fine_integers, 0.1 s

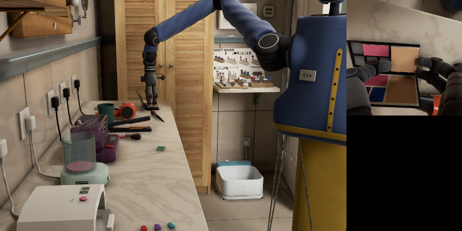R 107 -912 30, 0 0 -100, 63 78 0, 50, tips 0 -37 161, 15 35 162, -15 35 162. Base. Camera 1595 424 441, -76 -60 -23, -62 79 0
10689,-91235,3033,10415,29572,-46,5023,0,-3735,16080,1517,3536,16178,-1517,3540,16170,0,0,0

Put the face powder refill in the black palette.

10731,-91283,2481,10418,29581,-51,3524,0,-3191,15850,1517,3117,16017,-1517,3071,16002,3,4,-2
